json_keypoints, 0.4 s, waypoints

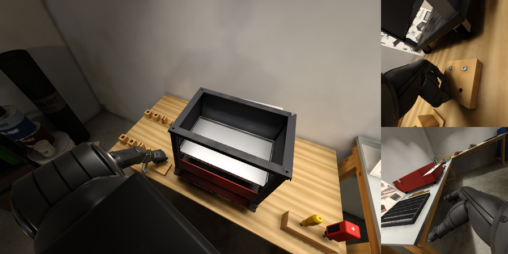R 360 -520 238, 90 5 -43, 5 -100 0, 81, tips 13 -10 103, 18 85 105, 3 89 105, -11 90 102, -24 87 86. L 345 484 20, 10 15 -98, -90 43 -3, 1, tips 15 -28 90, 16 -48 91, 6 -36 59, -9 -34 53, -18 -33 48. Base. Head 41 49. Camera 109 52 856, 50 43 -75, 66 -75 0
{"right": {"points": [252.1, -525.2, 289.3, 357.7, -469.3, 237.9, 363.1, -569.7, 238.2], "thumb": [12.6, -10.4, 103.3], "index": [17.7, 85.5, 105.4], "middle": [3.3, 89.5, 105.2], "ring": [-10.7, 90.1, 102.0], "little": [-23.6, 87.3, 86.1]}, "left": {"points": [332.8, 466.2, 137.6, 335.8, 488.8, 19.3, 354.9, 479.7, 19.9], "thumb": [14.5, -28.1, 89.6], "index": [15.8, -47.5, 90.6], "middle": [5.7, -36.2, 59.0], "ring": [-8.5, -33.9, 52.7], "little": [-18.1, -33.2, 47.9]}, "base": [0.0, 0.0, 0.000], "head": [0.719, 0.851]}

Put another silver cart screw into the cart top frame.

{"right": {"points": [252.3, -524.9, 289.4, 357.9, -469.0, 238.0, 363.3, -569.4, 238.3], "thumb": [13.2, -10.6, 103.4], "index": [17.2, 89.4, 104.4], "middle": [3.2, 90.0, 105.7], "ring": [-10.2, 89.6, 102.6], "little": [-23.7, 88.4, 85.9]}, "left": {"points": [331.9, 466.3, 143.4, 335.3, 488.6, 25.2, 353.4, 480.1, 25.8], "thumb": [15.1, -30.4, 88.8], "index": [16.0, -45.4, 90.7], "middle": [5.7, -37.3, 55.8], "ring": [-8.5, -34.4, 50.1], "little": [-17.0, -33.2, 46.4]}, "base": [0.0, -0.1, 0.000], "head": [0.717, 0.851]}
